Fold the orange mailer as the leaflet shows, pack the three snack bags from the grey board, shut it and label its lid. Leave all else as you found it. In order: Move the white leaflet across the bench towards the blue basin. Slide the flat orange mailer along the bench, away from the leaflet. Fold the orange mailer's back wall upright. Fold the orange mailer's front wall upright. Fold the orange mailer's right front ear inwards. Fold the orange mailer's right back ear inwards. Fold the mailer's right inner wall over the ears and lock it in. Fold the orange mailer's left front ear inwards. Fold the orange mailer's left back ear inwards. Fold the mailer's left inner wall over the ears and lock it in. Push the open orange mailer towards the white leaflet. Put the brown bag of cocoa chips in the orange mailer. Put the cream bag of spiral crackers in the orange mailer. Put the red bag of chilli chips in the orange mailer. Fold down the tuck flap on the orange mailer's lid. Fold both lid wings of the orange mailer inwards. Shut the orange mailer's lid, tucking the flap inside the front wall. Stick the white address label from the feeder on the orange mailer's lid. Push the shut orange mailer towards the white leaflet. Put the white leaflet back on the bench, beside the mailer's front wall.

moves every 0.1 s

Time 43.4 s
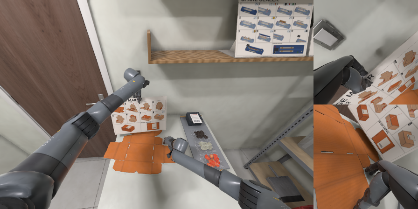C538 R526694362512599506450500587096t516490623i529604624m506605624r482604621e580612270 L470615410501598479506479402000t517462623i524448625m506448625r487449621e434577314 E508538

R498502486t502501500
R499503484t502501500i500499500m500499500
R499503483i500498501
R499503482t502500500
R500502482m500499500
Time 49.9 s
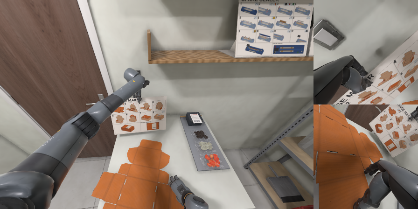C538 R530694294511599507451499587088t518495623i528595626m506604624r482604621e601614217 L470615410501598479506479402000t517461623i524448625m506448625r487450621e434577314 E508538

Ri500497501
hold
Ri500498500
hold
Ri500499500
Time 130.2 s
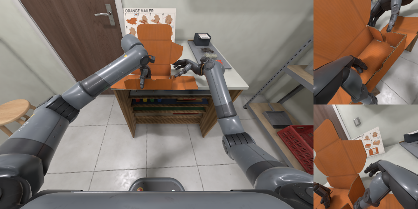C550 R531594398413548506501490600085t517496624i528598625m506598624r483598621e578604285 L485600374496596472474472408078t517502624i528407624m506407624r484414621e419574305 E500550

R530499488508499486500
R528499486507498486500
R525500484507498485500
R520501483507498485500
R515501481507497484500
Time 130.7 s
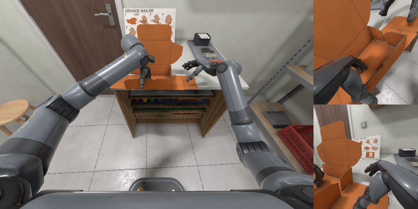C550 R548594389430570514494475597090t517493624i528600625m506600624r483600621e589605277 L485600374496596472474472408078t517502624i528407624m506407624r484414621e419574305 E500550

R511502479507497483500
R508503478506497483500
R506503479506497483500
R506503479506496483500
R506503478506496483500
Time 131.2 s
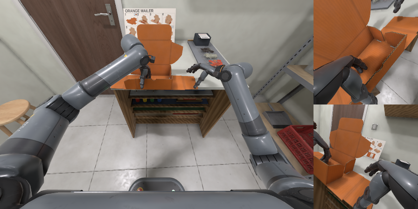C550 R553595377455587521479467592090t517494624i528600625m506600624r483600621e597605268 L485600374496596472474472408078t517502624i528407624m506407624r484414621e419574305 E500550

R506503477506497483500
R506503478506497483500
R506503478506497484500
R505503481505497485500
R502503490
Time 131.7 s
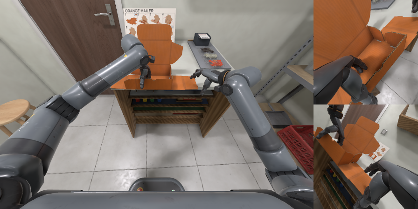C550 R558596364481594530464465587090t517494624i528600625m506600624r483600621e604604257 L485600375496596472474472408078t517502624i528407624m506407624r484414621e419574305 E500550

hold
hold
R500501502
R501505497500502500500t500496499i500504499m500504500r500505500
R502516485502507499500t500490497i501509497m500510499r499510498
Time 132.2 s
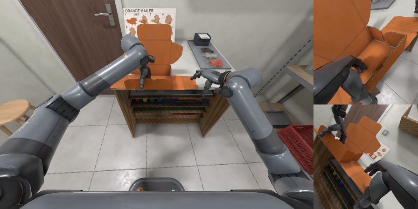C550 R558597363483594530464465587092t517493624i529601625m506601625r483601621e604604255 L485600374496596472474472408078t517502624i528408624m506407624r484414621e419574305 E500550

R503526473504512499500t500485493i501514494m500515495r499514495
R503530467505515500500t500482492i502516491m500513493r498515492
R503531468505515500500t500483490i502516489m500517488r498515491
R502531472505514500500t500484489i502513490m500516488r499514490
R499533479505513500500i501511491
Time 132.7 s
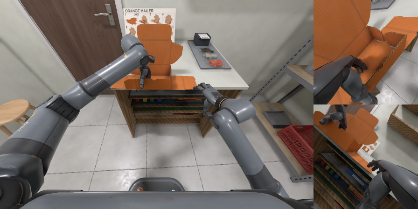C550 R560612347493590542486457589096t516468611i531624612m506625612r480624610e594615228 L485600375496596472474472408078t517502624i528407624m506407624r484414621e419574305 E500550

R495536491505510500500t500495495m500506495r499507494
R492537503505508500500
R492531512504505500500
R494522517503503500500
R497511521502501499500
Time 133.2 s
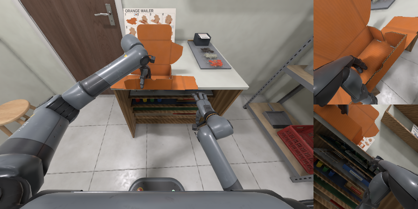C550 R558627348499586550498450586096t516464607i532630606m506631607r480631604e577621219 L485600374496596472474472408078t517502624i528407624m506407624r484414621e419574305 E500550

R499503521
R500494518501500500500
R500486512
R501477507500498500500
R503471505499495500500
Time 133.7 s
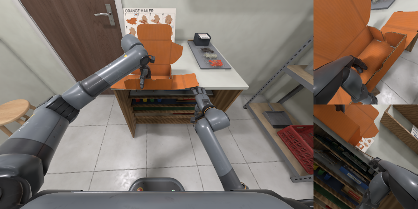C550 R558622355498586552497448586096t516464607i532630606m506631607r479631604e579622228 L485600374496596472474472408078t517502624i528407624m506407624r484414621e419574305 E500550

R504469504498490500500
R503470505497486500500
R502473506497483499500
R501476507496482499500
R501478507496482499500
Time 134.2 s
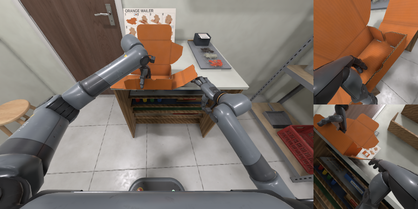C550 R559607357487588545474453584096t516464607i532629607m506631607r479631604e600611238 L485600374496596472474472408078t517502624i528407624m506407624r484414621e419574305 E500550

R501482506496484499500i500501499
R501489504497491500500
hold
Ri500501499
R499502502500500500500
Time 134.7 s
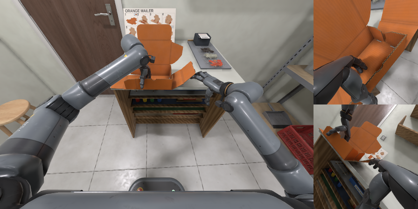C550 R559601358481590540462456582096t516464607i532630607m506631607r479631604e609603243 L485600374496596472474472408078t517502624i528407624m506407624r484414621e419574305 E500550

R499500503500498500500t500503501i500496503m500496503r501495504
R497493505498493499500t500506506i499490508m500491508r501490508
R496487508497489498500t500511509i499489510m500488510r501487510
R495484510497487497500t500513508i499489508m500488509r501488509
R495484510496487497500t500512506i499488508m500488508r501488508e508482525
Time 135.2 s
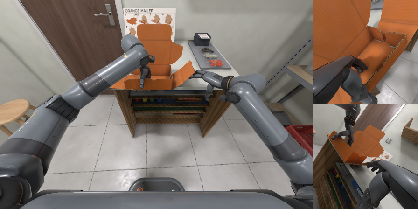C550 R558597361479592534450460577096t517474615i530618617m506619617r481618615e613596250 L485600374496596472474472408078t517502624i528407624m506407624r484414621e419574305 E500550

R495484509496487498500i499487507m500488507r501488506
R495484510497486498500i499489506m500488505r501487504
R494485511498486498500t500502501i499488503m500488502r501489502
R492487511498486499500t500504502i499491501m500489501r501490501
R491489512498486500500t500505503i499490500m500488500r501488500
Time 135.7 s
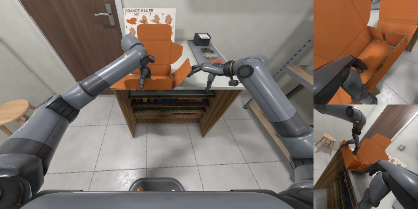C550 R555588365475594523430465563096t517483620i528597625m506600625r483599621e614588264 L485600374496596472474472408078t517502624i528407624m506407624r484414621e419574305 E500550

R490490514499486500500t500510504i499489500m500488500r501489500
R489491515500486500500t500512503i499489500m500488500r501489500
R488492514500486500500t500512502i500496500m500490500r500495500
R488492514500486500500t500512500i500496500m500495500r500495500
R487493513500486500500t500510500i500497500m500497500r500496500
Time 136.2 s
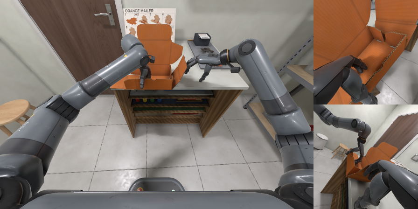C550 R549583371469594516416466542067t517500624i527585625m506583625r484585621e608583279 L485600374496596472474472408078t517502624i528407624m506407624r484414621e419574305 E500550

R487495513500487501500t500509500
R486496512500488502500t500499500i500499500m500499500
R485497511500488502500t500508500i500494499m500496499
R485497511501488502500t501519499i499487499m500494499
R484498512501489503500t501529496i499484497m500492498
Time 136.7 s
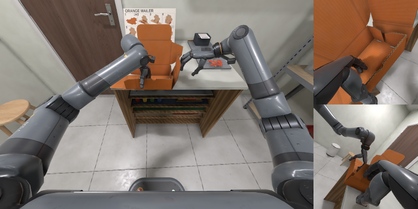C550 R541580376463593508410462521047t517514624i526576624m506578624r484582621e599579291 L485600374496596472474472408078t517502624i528407624m506407624r484414621e419574305 E500550

R484499511500490503500t500499500i500504501m500503501r500498500
R483499510500491502500t499488500i501511501m500508501r500499500
R481500509500493502500t499485501m500510502
R479501507500495502500r500501500
R478503506500497501500m500504500
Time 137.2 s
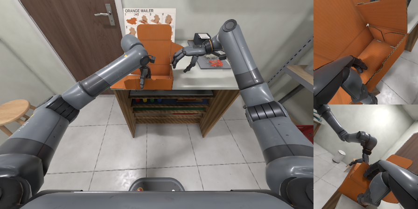C550 R532579380458591503410458506053t517513624i527581625m506583625r484581621e589576300 L485600374496596472474472408078t517502624i528408624m506407624r484414621e419574305 E500550

R477505505500498500500i500501500
R478508505500499498500
R479512503500500494500m500502500
R481515502500500489500
R484518502499500485500i500503500m500500501
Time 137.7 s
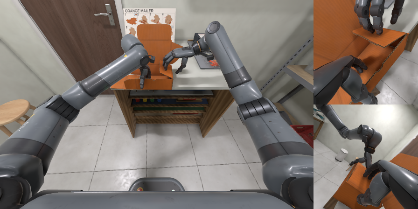C550 R521583381465594502406465504054t517512624i527580624m506584624r484582621e584575303 L485600374496596472474472408078t517502624i528407624m506407624r484414621e419574305 E500550

R488521502499500483500m500498500
R494523502499500484500
R498521502499500486500i500500501m500498500
R500513502i500499500
hold
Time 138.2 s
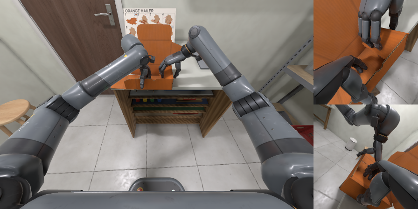C550 R519592381489599500401489505054t516512624i527582625m506582624r484582621e580573305 L485600374496596472474472408078t517502624i528407624m506407624r484414621e419574305 E500550

hold
hold
R500504502500500499500t500504500i500496500r500496500
R500506502500500498500t500510500i499490500m500500501r501491500
R500507502500500497500t500503500i500499500m500499500r500495500
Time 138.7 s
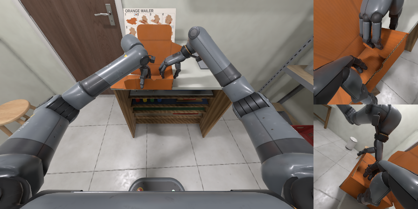C550 R519593381490600501401490505048t517516624i526579625m506582625r485578621e580573305 L485600374496596472474472408078t517502624i528407624m506407624r484414621e419574305 E500550

R500507502t501504500i500499500m500498500
R501507502499500498500t501504499i500496499m500495499r500498500
R502507502499500498500r500499500
R502506502500500498500t500504500i500496500m500496500r500499500
R502506502500500498500t500503500i500496500m500497500r500499500
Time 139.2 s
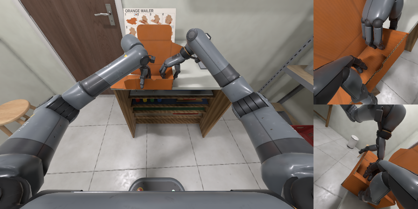C550 R520595381493600500400493505039t517521623i526576624m506578624r485575621e580573305 L485600374496596472474472408078t517502624i528407624m506407624r484414621e419574305 E500550

R503506502499500498500t500503500
R503506502499500498500t500503500i500496500m500497500
Rt500503500i500496500m500497500r500499500
R500503502500501499500i500496500m500497500
R500502502t500503500i500496500m500497500r500499500
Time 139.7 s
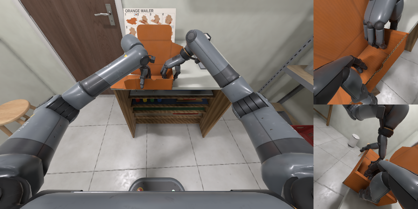C550 R521597381496600500400496505031t517526623i526572624m506574624r485574621e580573305 L485600374496596472474472408078t517502624i528407624m506407624r484414621e419574305 E500550

Ri500496500m500497500r500499500
Rt500503499i500495499m500497499r500499500
Rt500504499i500495499m500496499r500499500
Rt500505499i500494499r500498500
R500502502t500506499m500497500
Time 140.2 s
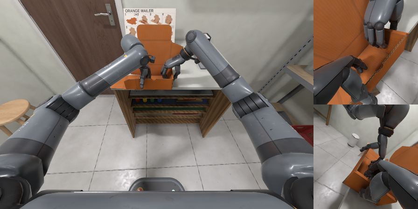C550 R521597381496600500400496505026t517528623i526569624m506571624r485572621e580573305 L485600374496596472474472408078t517502624i528407624m506407624r484414621e419574305 E500550

R501502502500500499500t500507499
R501503502500499498500t500508498i500495499m500497500r500498500
R501503502500499498500t501508498i500493499m500496499
R501503502499500498500t501508498i499493499m500496499r500498499
R502503502t500509498i499493499m500496499r500498499
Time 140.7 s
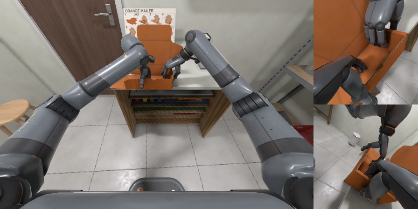C550 R522597381499600501400499505020t518531622i525567624m506568624r485569621e580572306 L485600374496596472474472408078t517502624i528407624m506407624r484414621e419574305 E500550

R503504502500500499500t500510497i499492498
Rt501511497i499490498m500495499
R504505502t501511496i499489497m500494498
R504505502t501512496r500499500
R504506502t501513496i499488496m500493498
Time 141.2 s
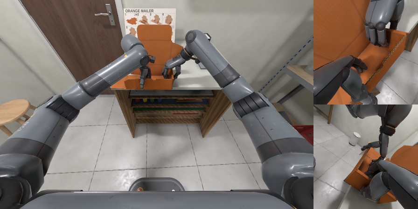C550 R523597381499600501400499505018t517533622i525567624m506568624r486568620e581573305 L486600374496596472473472408078t517502624i528407624m506407624r484414621e419574305 E500550

Rt501513496i499487496r500498500
Rt501514495
hold
Rt502516495i499486496m500492498r500498500
R504505502
R503504502499501502500t502518494i499485496r500497499
R502503502499501504500t502518493i499484495m500491497r500496499
R502502502499500504500t502519493i499483495
R501501503500500504500t503520493m500491497
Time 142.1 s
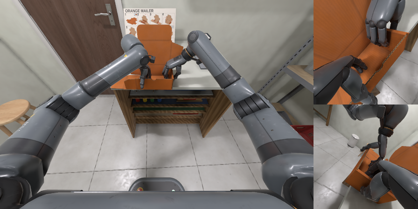C550 R523597381494600500400494505016t517534622i525566624m506568625r486567621e581574305 L485600374496596472473472408078t517502624i528407624m506407624r484414621e419574305 E500550

R501500502500500504500t503522491i499482494m500490496
R501500502500500504500
R499500502500500505500t503523491i499484495m500492498r500497500
R498498502500500505500t503521491r500498500
R498498502500500505500t503522490i499487495m500495499r500498500
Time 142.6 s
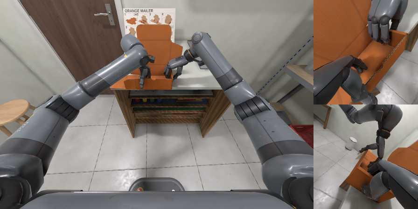C550 R523597381487599500401487505004t517539621i525559623m506560623r486563620e582576303 L485600374496596472474472408077t517502624i528408624m506407624r484414621e419574305 E500550

R497499502500500504500t503521491m500494498r500498500 L498515497
R497499502501500504500t502518493i499488496
R497498502501500504500t502516494i499490496m500495498e504499499
Rt501514495i499491497m500496499e503497500
Rt501512496i500493498m500497499
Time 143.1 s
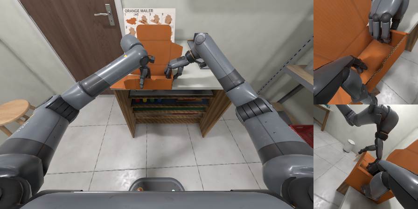C550 R523597381481598501402481505005t517538622i525558624m506560623r486562620e584576302 L485600374496596472474472408078t517502624i528408624m506407624r484414621e418574305 E500550

R497499502t501510497i500494498
R498499502t501509497i500495498m500498499 L499515497
R498500502499500498500t501507498i500497499m500499499
R497500502499500494500 L498515497
R496501502500500491500
R496502502500500491500t500509498i500496499m500498500
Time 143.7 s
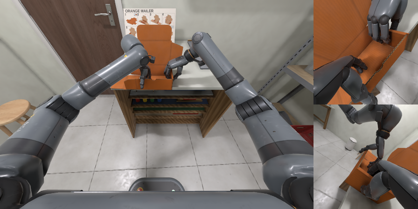C550 R523597381489599501401489505006t517537622i525558624m506560623r486561620e583574304 L485600374496596472474472408078t517502624i528408624m506407624r484414621e419574305 E500550

R496502502499500491500
R497502502499500491500m500497499
R497503502500500492500t500507498
R497503502500500493500t500505498i500498499m500498499r500501500
R497503502499500494500t500503499
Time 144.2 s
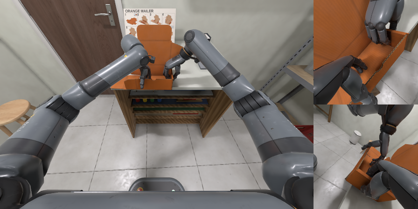C550 R523597381504600500400504505006t517536623i525558624m506559623r486561620e580571306 L485600375496596472474472408078t517502624i528407624m506407624r484414621e419574305 E500550

Ri500499500m500499500
Rt500505499
Rt500506498
Rm500498499
Rt500504499r500501501
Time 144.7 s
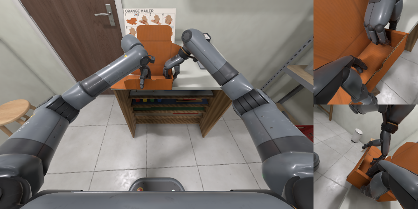C550 R523597381507600500400507506006t517536623i525558624m506559623r486562620e579570307 L485600375496596472474472408078t517502624i528407624m506407624r484414621e419574305 E500550

R499501502500499500500t500502500m500499500
R499498502501499500500t500501500i500499500m500500501r500499500
R500494502502499500500t500499500i500501500m500501500r500500499
R500491502502499500500i500502500m500502500r500501499
R501487501t500498500i500503500m500503500r500503500
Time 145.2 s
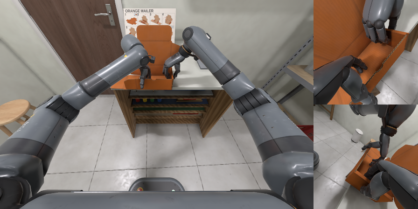C550 R523594381507600503400507504010t517534623i525560624m506561624r486563620e580569306 L485600374496596472474472408078t517502624i528408624m506407624r484414621e419574305 E500550

R501483501501499500500t500498500i500503500m500503500r500504500
R502479502t500492500i501508500m500508500r499508500
R503477502t500486500i501513500m500513500r499511501
R507479502r499510501
R513485502t500492500i501507500r500505500
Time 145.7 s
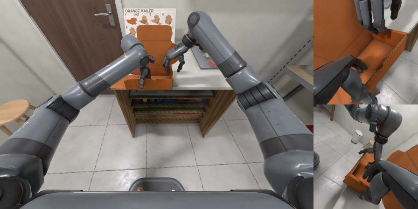C550 R525583381507600504400507503037t517521623i526573624m506574624r485576621e581564308 L485600374496596472474472408078t517502624i528407624m506407624r484414621e419574305 E500550

R514494502r500501500
R510504502
R505510502
R501512502
R500512501
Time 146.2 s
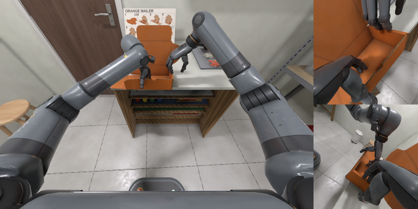C550 R529584381506600504400506503040t517519623i526574624m506575624r485576621e583565307 L485600374496596472474472408078t517502624i528407624m506407624r484414621e419574305 E500550

R500514501
R501515502m500500501
R501515502i500503501 Lt500501500i500499501m500497501r500495500
Ri500503502 Li500498501r499490500
R502514502i500504502
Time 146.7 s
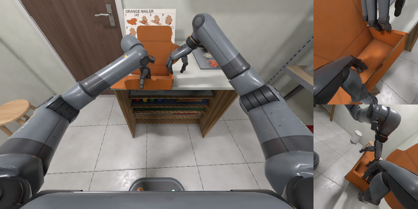C550 R529585382505600504400505504039t517518623i526572624m506575625r485576621e583566307 L485600375496596472474472408080t517502624i528406625m506405624r483406621e419574305 E500550

Rm500501500 Li500497500
Ri500505502 Lm500498501
Ri500506502
R501509502t500495500i501511501m500504500r500504500 Lt500502500i501494499m500495501r500498500
R498497502499500497500t500490500i502519500m500510500r499510500 Lm500494501
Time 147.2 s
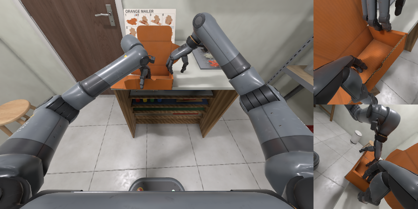C550 R529584382505600504400505504045t516516623i526577625m506578625r485578621e583566307 L485600374496596472474472408082t517504624i528406625m506405624r483403621e419574305 E500550

R491492502499501496500t500485500i503526499m500515500r499515500 Lt500502500i501493499r500498500
R479497502500503496500t500483500i502519498m500517500r499516500 Li501492499m500493501
R475512503500504496500t500484500i501510499m500515500r499513500 Li501491499m500492501
R479525504501504497500i500502501r499509500 Li501491498m500492501
R487534505501503498500 L499507499495500501500i501490498m500492501
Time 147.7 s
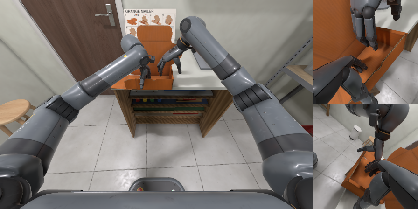C550 R520588382512599504401511510090t516494624i529601625m506599625r483599621e579566308 L485599374496596472474472408085t516505624i528404625m506403624r483402621e419574305 E500550

R494537504 L498489497496500500500i501490497m500491501e497491502
R498535502500500499500i500499500 L495471497500499497500i500497499
R500528500 L492459499507499493500i500504501m500499500
R500522498e503507496 L490461498511499490500i499505501m500505499
R500519499 L487470498512499489500
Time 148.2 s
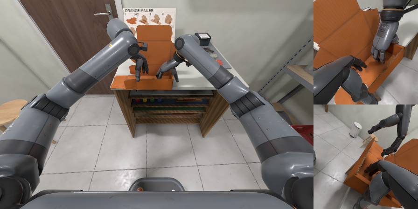C550 R519602382512599505401511511090t516493624i528600625m506599624r483600621e579572306 L482583373507598482473485405089t517505624i528400624m506399625r483402621e413571303 E500550

R501519500 L485479498511499488500i500502500m500504499
R501519500 L484490498510499486500
L482498497509500485500m500501500
R500518500m500501501 L480503495509500485500
R499518500 L480504494509500485500
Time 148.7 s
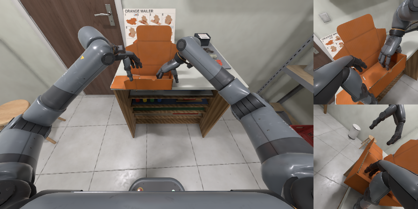C550 R519603383508600505401507510090t516493624i528599625m506599624r483600621e580574306 L473578370532595502473511404087t516505624i528401624m506402624r483401621e399580290 E500550

Rm500502501 L481505494509500485500
L481506494508500485500
Ri500502499 L481506494508500485500
R500518500m500504500 L485505496507500488500
L492504499503500494500
